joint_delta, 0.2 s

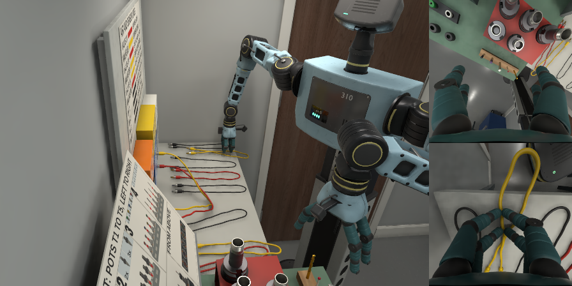R joints 58 112 -138 97 111 -13 -100, 34 -566 824, 0 0 -100, 46 89 0, 0, tips 19 -6 132, 19 9 133, -19 14 130, -19 -3 131. L joints 80 56 -63 101 -92 109 -46, 471 269 1175, 0 0 -100, 0 -100 0, 112, tips 19 66 131, 19 -66 131, -19 -66 131, -19 66 131. Torso joints 824. Base. Camera 952 484 1646, -54 -68 -49, -80 60 5

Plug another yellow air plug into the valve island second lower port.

R508488486491505507500500t500516492i500476487m500484493r500518489 L500501500501500500500500 B500500500
